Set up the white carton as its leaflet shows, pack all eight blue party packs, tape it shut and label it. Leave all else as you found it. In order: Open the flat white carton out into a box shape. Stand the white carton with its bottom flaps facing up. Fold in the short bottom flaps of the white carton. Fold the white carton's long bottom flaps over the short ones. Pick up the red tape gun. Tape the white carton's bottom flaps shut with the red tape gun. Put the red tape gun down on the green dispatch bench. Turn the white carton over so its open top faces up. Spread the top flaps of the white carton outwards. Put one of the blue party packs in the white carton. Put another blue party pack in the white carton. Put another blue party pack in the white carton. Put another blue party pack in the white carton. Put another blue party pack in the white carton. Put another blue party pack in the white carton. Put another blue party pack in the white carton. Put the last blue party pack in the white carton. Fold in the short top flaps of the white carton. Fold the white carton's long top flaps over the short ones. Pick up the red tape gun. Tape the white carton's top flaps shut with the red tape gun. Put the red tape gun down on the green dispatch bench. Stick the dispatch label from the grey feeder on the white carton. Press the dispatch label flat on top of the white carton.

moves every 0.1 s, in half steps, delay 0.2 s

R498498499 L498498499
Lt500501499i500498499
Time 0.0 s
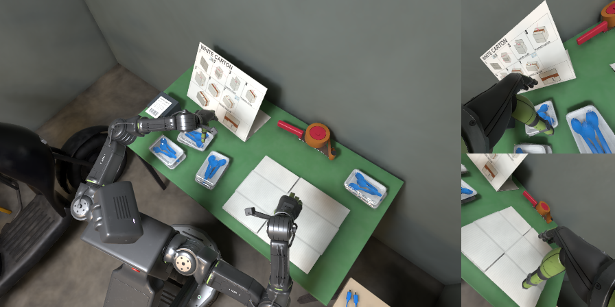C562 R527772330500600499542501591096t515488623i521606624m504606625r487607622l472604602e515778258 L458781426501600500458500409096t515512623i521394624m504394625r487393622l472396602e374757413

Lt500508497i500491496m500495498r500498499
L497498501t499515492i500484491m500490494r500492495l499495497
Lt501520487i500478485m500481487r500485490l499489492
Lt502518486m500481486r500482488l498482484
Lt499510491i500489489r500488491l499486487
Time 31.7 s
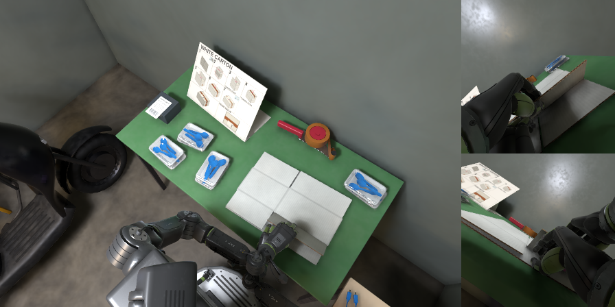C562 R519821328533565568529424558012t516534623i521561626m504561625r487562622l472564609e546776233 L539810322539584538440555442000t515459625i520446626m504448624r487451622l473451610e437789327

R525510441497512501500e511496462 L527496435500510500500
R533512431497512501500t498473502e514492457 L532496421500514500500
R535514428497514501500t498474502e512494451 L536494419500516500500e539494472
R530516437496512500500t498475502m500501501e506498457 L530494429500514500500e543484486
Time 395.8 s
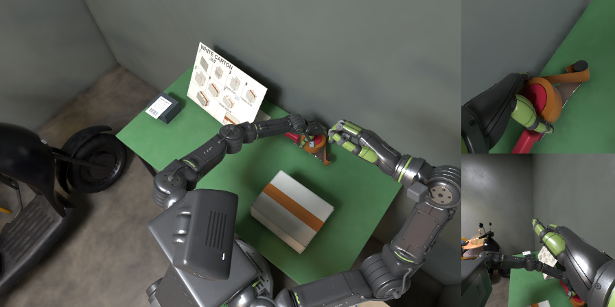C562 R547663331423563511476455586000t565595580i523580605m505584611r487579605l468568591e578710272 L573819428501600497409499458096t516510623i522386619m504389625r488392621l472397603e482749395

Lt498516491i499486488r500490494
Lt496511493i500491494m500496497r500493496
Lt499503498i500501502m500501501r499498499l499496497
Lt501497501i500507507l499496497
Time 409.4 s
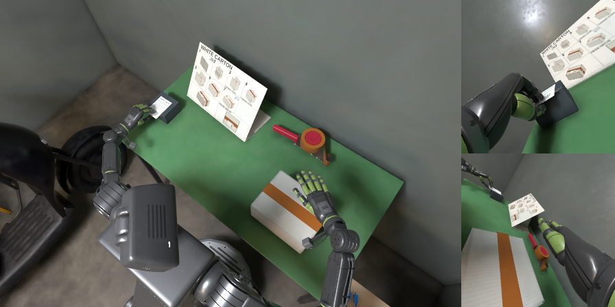C562 R550768340488591540473458587030t556604574i526643597m504653602r482645597l460623585e545761233 L381807469547564561461577449008t515466624i521443626m504443625r487442622l472442609e361786358

L500500500t500497499i500503499m500502499r500506500l500504500
Lt501492497i500505498m500503498r500505500l500504500
Lt501491497i500506497r500502499
Lt501491497r500502499
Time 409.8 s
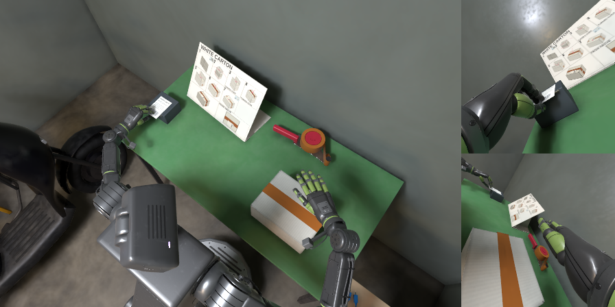C562 R550768339488591540473458587030t556604574i526643597m504653602r482645597l460623585e545761233 L381807469547564561461577449005t515465625i521446626m504445625r487448622l473447609e361786358

Lm500502499l500501500
Lt501491497m500503499
Lt501490497i499505498r501502499
Lt501489497i499506498
Lt501488496m500504499
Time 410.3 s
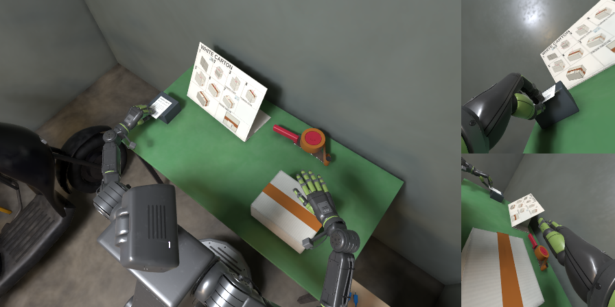C562 R550768339488591540473458587030t556604574i526643597m504653602r482645597l460623585e545761233 L381806469547564561461577450002t515464624i521447625m504446625r487450622l472450609e361786358

hold
Lt501486495i500508497m500505498
hold
hold
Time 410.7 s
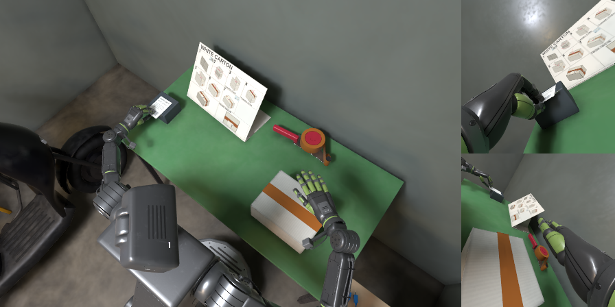C562 R550768339488591540473458587030t556604574i526643597m504653602r482645597l460623585e545761233 L381806469547564561461577450001t515463624i521448625m504446625r488449622l472450609e361786358

L500502500
L502486501e486494496
L501470503
L502456504
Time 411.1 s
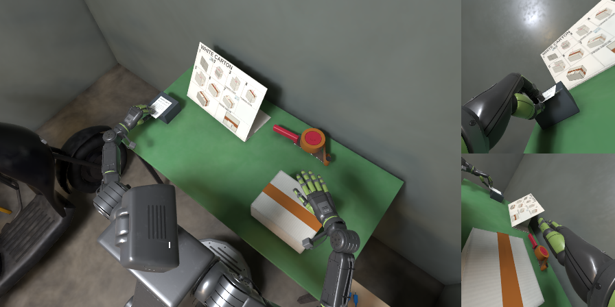C562 R550768339488591540473458587030t556604574i526643597m504653602r482645597l460623585e545761233 L381806469547564561461577450000t515462624i522448625m504446625r488450622l472450609e361786358

L502446504t501490497i498508497r500503499
L504434505
L508422507t501492498i499509497m501505498r500501500
L508416510
